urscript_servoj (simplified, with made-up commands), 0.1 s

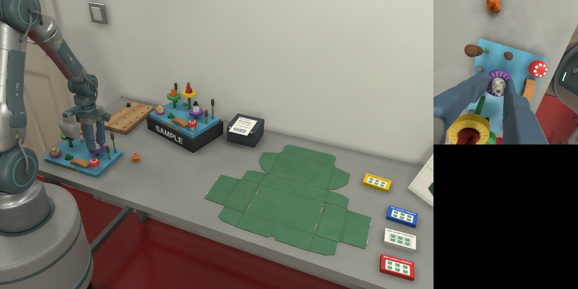R joints -11 22 130 2 33 -81, 407 78 63, -8 0 -100, -100 -2 8, 33. Torso joints 134. Base. Camera -438 -874 901, 73 37 -57, 45 -89 -1
servoj([-0.1949, 0.3808, 2.2608, 0.0263, 0.5745, -1.4201])
rq_move(162)
set_torso([0.134])
set_base([0.000, 0.000, 0.0000])

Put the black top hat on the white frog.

servoj([-0.1962, 0.3562, 2.2605, 0.0255, 0.5989, -1.4178])
set_base([0.000, 0.000, 0.0001])
